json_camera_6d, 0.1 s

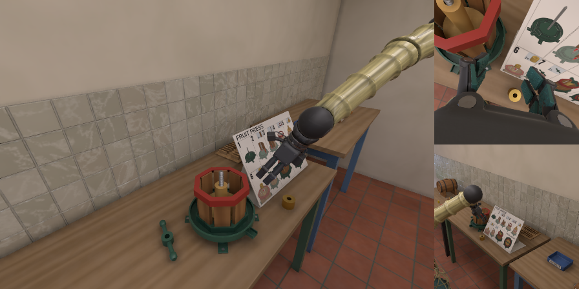R 181 94 685, -36 66 66, 60 -37 71, 76. Base. Camera 575, -2 -89 -45
{"arm": {"position": [0.181, 0.094, 0.685], "rotation": [-0.710, -0.652, 0.266, 0.603, -0.369, 0.707], "gripper": 0.076}, "base": [0.000, 0.000, 0.000]}

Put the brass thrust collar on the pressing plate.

{"arm": {"position": [0.218, 0.123, 0.709], "rotation": [-0.684, -0.661, 0.307, 0.649, -0.360, 0.670], "gripper": 0.076}, "base": [0.000, 0.000, 0.000]}
